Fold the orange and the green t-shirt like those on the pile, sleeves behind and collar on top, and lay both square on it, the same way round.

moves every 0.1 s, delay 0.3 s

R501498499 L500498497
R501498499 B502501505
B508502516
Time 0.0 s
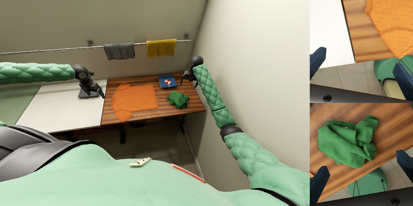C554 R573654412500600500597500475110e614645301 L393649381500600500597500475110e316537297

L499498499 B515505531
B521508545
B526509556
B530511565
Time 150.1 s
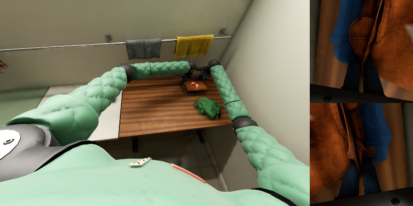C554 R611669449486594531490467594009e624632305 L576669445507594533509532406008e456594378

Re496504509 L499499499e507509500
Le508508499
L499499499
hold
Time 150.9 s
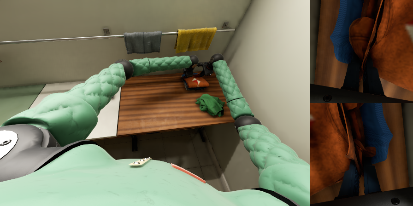C554 R611659449486594531490467594009e626629306 L576659445507594533509532406008e455590380

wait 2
R499500500500500500509 L499500499500499499500
R498501500499500500510 L499501500500500498510
R498501500499500500507 L498502501500501497507
R498501500499499501500 L498501500499501496500
R499500500499499502500 L499500499499501495500
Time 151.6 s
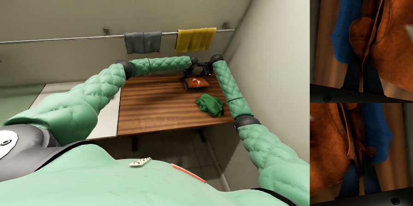C554 R611660449486594531491468594018e626629307 L576660445507594533510532406008e455590380

R499499500498499503500 L500499499500502493500
R499499500498499503500 L500498500500503490500
R498498500498498504500 L499498500500504488500
R498498499498498505500 L500499499500505486500
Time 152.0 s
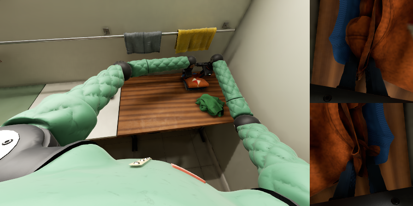C554 R611661449483594529490469595019e625628308 L576661446514594532510531405015e452592379

R498498499498498506500 L500498500500505484500
R498499499498498506500 L500498500500505484500
R498499499497499505500 L500498500500504485500
R498498499497499504500 L501498499499503486500e491515493
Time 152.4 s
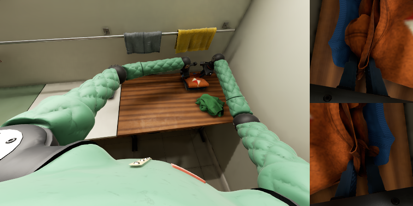C554 R611661449476594525490472595016e625627309 L576660446533589530510528405015e443597378

R499499500497499504500 L500498499499502487500
R499499500495499504500 L500498499497502489500
R499499499493500503500 L500499499495501490500
R499498499492500502500 L499499500493501490500
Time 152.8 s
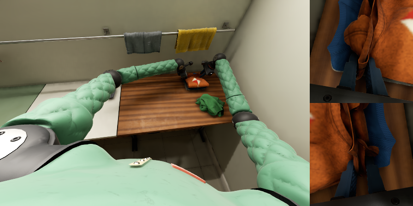C554 R610661450469593521490475596016e624626311 L577660446553580527510525404015e435603375

R498500499490500501500 L499501499491501490500
R498499500489500501500 L500499500490501491500
R499499499490499501500 L500500499491502493500
R499498499492499500500 L500499499493501495500
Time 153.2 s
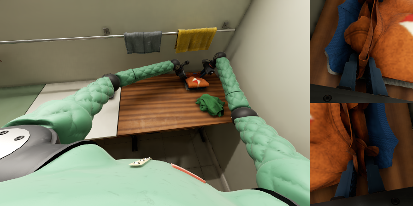C554 R610661450464593511490485598016e621622316 L577660446565573519512515402015e431608372

R499498498495500500500 L500499499496501496500
L500498499498500498500
hold
L500498499500500500500
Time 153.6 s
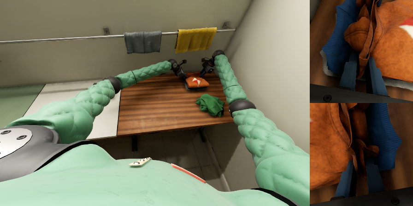C554 R610661450463593497490499599016e618615323 L577661446572568509511501401015e432612370

hold
R499499499
hold
hold
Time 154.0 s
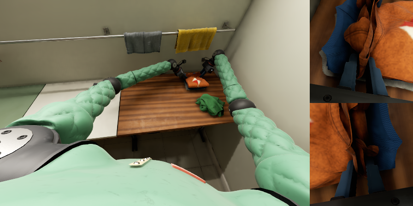C554 R610661450463593497490500599016e617614324 L577661446573568508511500401015e432613370

L500498498
hold
hold
L500499499
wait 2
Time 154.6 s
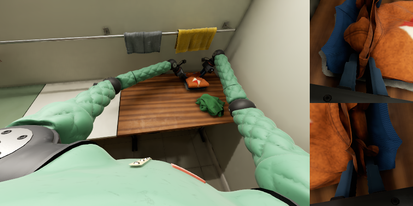C554 R610661450463593497490500599016e617614324 L577661446573568508511500401015e432613370

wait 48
R499500499498500500500 L499500499499500500500
R499502499497500500500 L500501499497500500500
R499502499497500500500 L500502499496500499500
R499502499497500499504 L500501499497500499505
R498500500498500499500 L499501500
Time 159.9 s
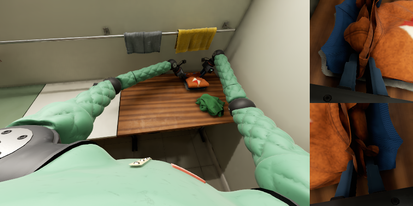C554 R610662450463593495490502599016e617613325 L577661446573568507511499401015e433613370

R498499500499500500509 L499499501500500500510
R499499501 L499499502
R499499501500500500505 L499498502500500500505
R499498501 L499498502
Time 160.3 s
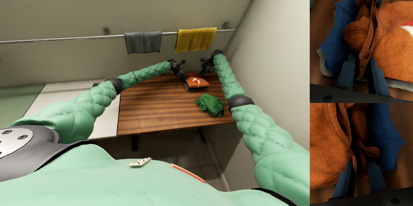C554 R610663450464593491490505599025e615611327 L578662446574568504511495401025e434614369

R499498501501500500504 L499499501500500500504
R498498501 L499499501
R498498501500500500505 L499499502500500500505
L499498502
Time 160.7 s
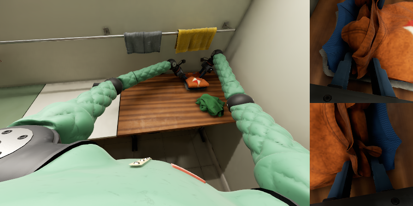C554 R610663451463593491490505599034e614609329 L577662448574567504510495401033e435614369

R499498501500500500505 L499498502500500500505
R499499501 L500498502
R498498501500500500504 L500498502500500500505
R498498500 L499498501
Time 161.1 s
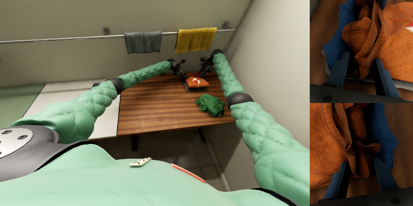C554 R610663452463593491490506599044e613608330 L577662449574567504510495401043e436614369

R498497500501500500505 L499498501501499500505
R499498500 L499499502
R499498501500500500505 L500499502500500500505
R498498501 L500498502
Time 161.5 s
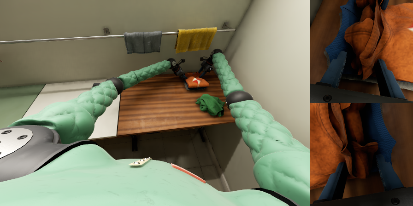C554 R610663453463593491490506599053e612606331 L577662450574567504510495401053e436614369

R498498500500501500505 L499498502500500500505
R499499500 L499499502
R499498500 L500498501
L500498500
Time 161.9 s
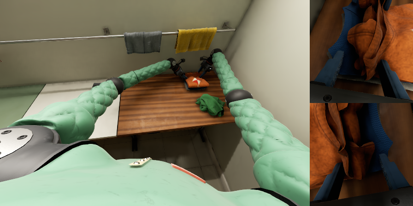C554 R610663454463593491490506599062e611605333 L577662451574567504510495401062e437614370

R498498498
hold
hold
hold
hold
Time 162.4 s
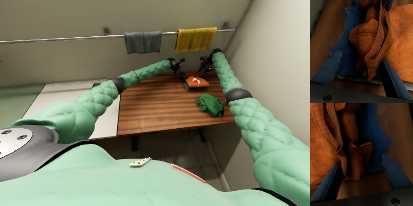C554 R609663455463593491490506599062e610604333 L577662452574567504510495401062e437613370

R499496498502500500500 L500496499502500501500
R499493498503500500497 L500493499503500501497
R499490498505500501500 L501490498505500500500e506495504
R498488498507500501500 L501488498506500500496e504495503
R498489498507500501500 L501488499506500501500
R498490498506500501496 L501490499506500501497
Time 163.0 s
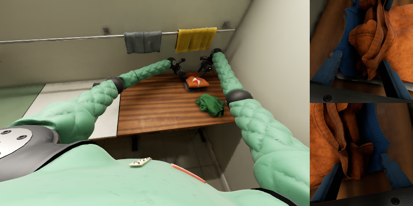C554 R609662455464593493490504599060e611605332 L577661452573568506510497401062e437613370

R499492499505500501500 L500493500506500501500
R498495500505500501495 L500496501505500501495
R497496502504500501500 L500497502504500500500
R498497503504500500496 L500497503504500500496
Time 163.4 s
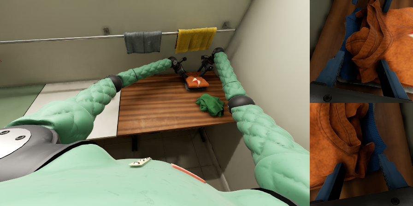C554 R609658455463593502490494599055e616611327 L578657452573568512510506401055e434610371

R497497504504500500500 L499497504504500500500
R497497504503500500496 L499496504503500500496
R497497504503500500500 L499497505503499500500
R498498504503500500496 L499497505503499500496
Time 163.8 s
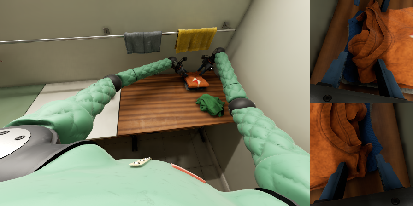C554 R608657456462592508490487599046e617614325 L578657453572567516510513401046e434610372

R499499504502500501500 L499499504502500501500
R499499504502500501496 L498499504502500501496
R498500504 L499500503
R498501503501500500497 L498501504501500500497
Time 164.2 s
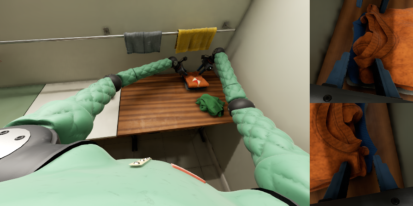C554 R608657459462592512490483598038e616614325 L578656455572567520511517402038e434609372

R499501504501500500500 L499502504
R500502504502500500500 L498503504501500500500
R499502503 L499502503
R499502501501500500497 L499501502501500500497
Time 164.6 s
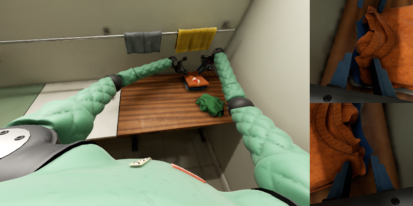C554 R607658461461591514490481598032e615613326 L578657457571567521510519402032e435609372

R499500501 L499501501
R499500500 L499500501501500500500
R498499500 L499499500
hold
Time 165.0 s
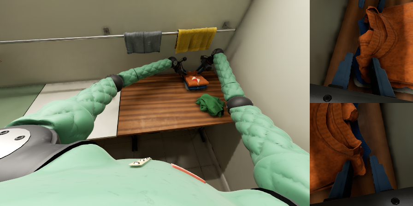C554 R608659463461591515490479597029e614612327 L578659459572567521510520403029e436610372

hold
hold
hold
hold
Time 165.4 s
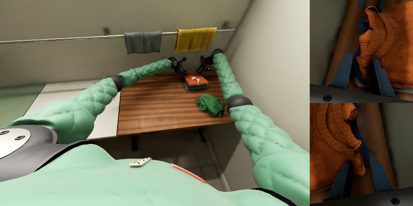C554 R607660463461591515490479597029e613612328 L578659460572566522510521403029e437610372

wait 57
R499499499 L499499499
R499501499 L499501500
R499503499 L500503500
R499503500 L500503500
R499502500 L499503500
R499502499 L499502499
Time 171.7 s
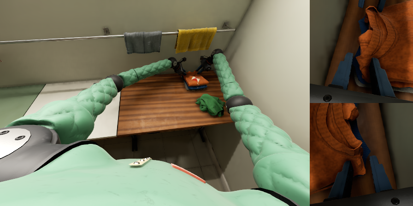C554 R607661463461591515490479597029e613612328 L578660460572566522510521403029e437610372

hold
R499500499 L500500499
hold
hold
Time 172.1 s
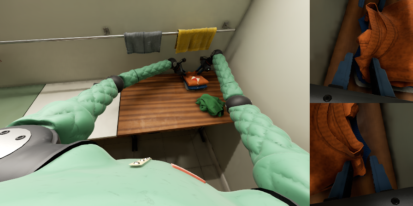C554 R608662464461591515490479597029e613611328 L578661460572566522510521403029e437611371

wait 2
R499498498 L499497499
R500496498501500500500 L499495498501500500500
R500493498502501500500 L499492498502500500500
R500490498503501500500 L499490497503500501500
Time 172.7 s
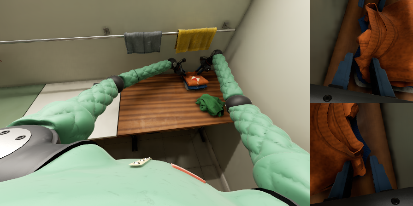C554 R607662464461591515490479597029e612611329 L578662461572566522510521403029e438611371

R501488497503500500500 L498487497503500501500e503494503
R501486497503500500500 L497486496503500500500
R501486496503500501500 L496486496503500500500
R501487495504500501500 L497487495503500501500
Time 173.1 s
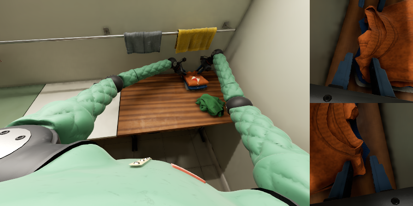C554 R608660463461590517490477597029e614613327 L577659460571566523510523403029e436610371

R502487493504500500500 L495487492504499502500
R503488491504500499500 L492489487504499503503
R505487487504500499500 L487490480505498505500
R506487482504501499504 L483490475505497507504
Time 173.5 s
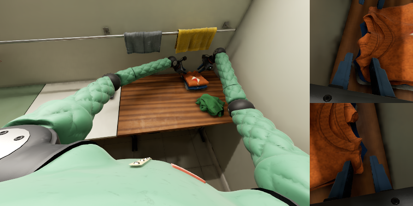C554 R609655462460589522490473596029e617616323 L576654459571566526510527404029e432608372

R506486480505501498500 L480491470505497509500
R506488479504501498505 L479491468504497510500
R506488480503501498500 L479491469503497509500
R506488481502501498500 L478490470501497509503e486493500
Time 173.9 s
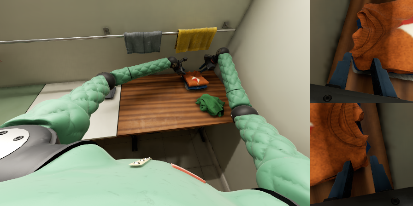C554 R610650457462589527490467594029e622621316 L571650451565568533511535407033e423606372

R505489481501501498500 L477489469499497509500e486490501
R505489481500501498504 L476487469498497508500e486490501
R504488481500500497500 L474486467497497509500
R505488481499501497500 L471484464496497509504
